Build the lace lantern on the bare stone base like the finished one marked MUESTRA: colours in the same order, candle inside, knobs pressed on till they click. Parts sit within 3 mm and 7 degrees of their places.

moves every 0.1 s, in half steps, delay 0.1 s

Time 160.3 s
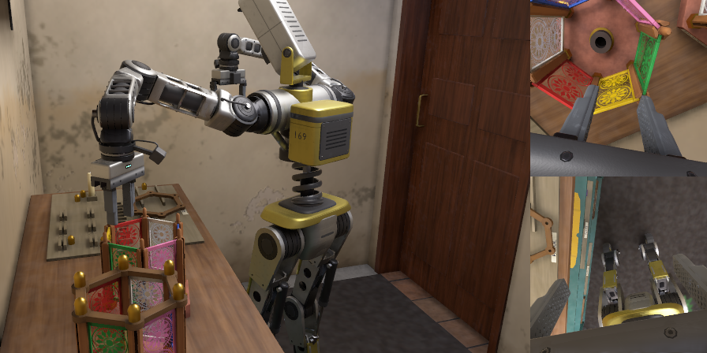C518 R470580692500600500573500568110e525540736 L424603502500600499459499409043e419540574

L460502600500514500500
L460504597500514500500
L460506597503516500500
L460508597503516500500
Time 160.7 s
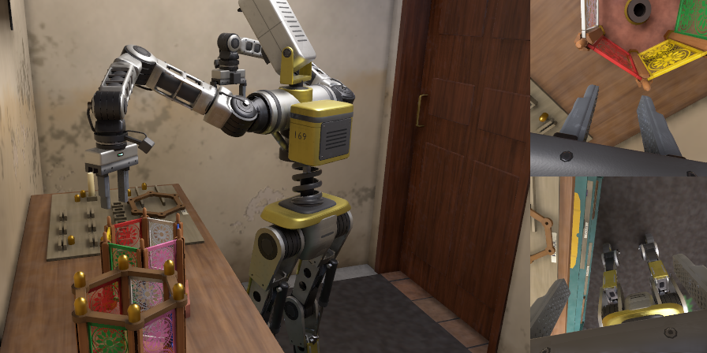C518 R470580692500600500573500568110e525540736 L415604524499600499448499415043e416534595

L460512597501514499500
L460514597500514500500
L460514597500514500500
L459514595500514500500
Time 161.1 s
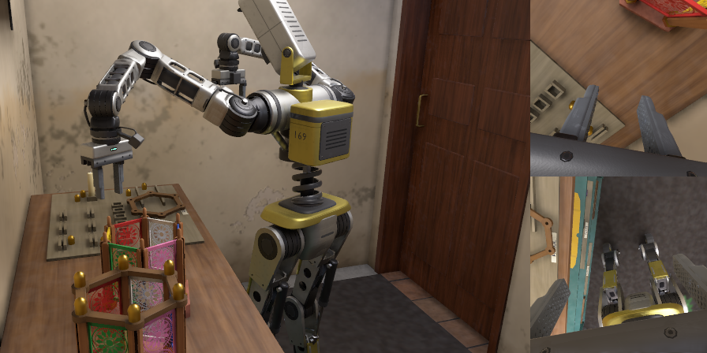C518 R470580692500600500573500568110e525540736 L406607546500600499439499421043e417533615

L459514595503514500500
L460514597503514500500
L460514597500516500500e529504570
L460514597500516500500
